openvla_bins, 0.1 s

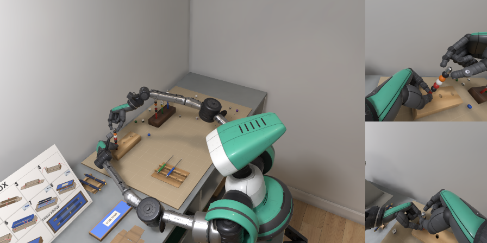R -327 32 1526, -23 97 3, -93 -23 30, 9, tips 15 30 124, 15 64 125, 7 43 74, -10 40 66, -21 39 59. L -338 118 1570, 44 0 90, 86 31 -42, 0, tips 16 -36 124, 17 -54 125, 7 -45 62, -10 -43 56, -22 -41 51. Base. Camera 1092, 1 -81 -58

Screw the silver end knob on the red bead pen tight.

128 128 127 128 128 128 14 128 131 128 128 125 128 128 128 128 128 128 128 128 128 128 128 128 128 128 128 128 0 128 128 128 128 128 128 128 128 128 128 128 128 128 128 128 128 128 128
